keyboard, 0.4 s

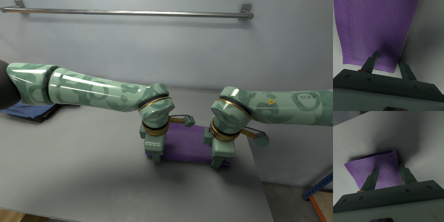R 146 411 284, 3 99 14, -14 14 -98, 60. L -24 413 303, 2 99 14, -14 14 -98, 60. Base. Head 8 40. Camera 1252, 0 64 77, 100 0 0

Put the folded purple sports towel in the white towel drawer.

R> d1 f4 w1 L> f3
